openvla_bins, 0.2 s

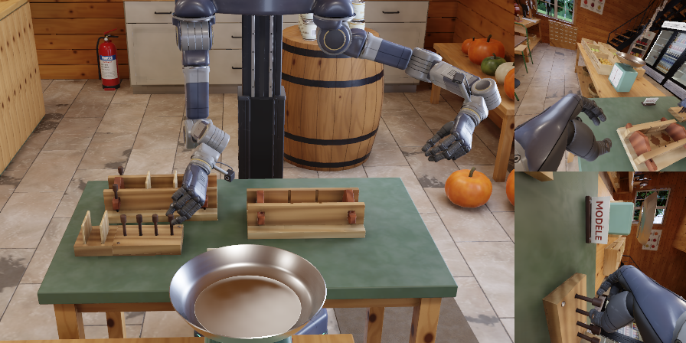R -213 114 1636, -72 70 2, 38 42 -83, 16, tips 15 25 124, 15 68 126, 6 43 75, -10 40 66, -21 40 59. L 452 -53 1695, -79 56 25, -3 -44 90, 31, tips 15 -24 125, 24 -69 125, 6 -70 125, -10 -40 66, -21 -40 59. Base. Camera 895, 0 -90 -43

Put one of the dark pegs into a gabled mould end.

128 128 128 128 128 128 42 128 128 128 128 128 128 128 128 128 128 128 128 128 128 128 127 128 128 128 128 128 82 128 128 128 128 128 128 128 128 128 128 128 128 128 128 128 128 128 128
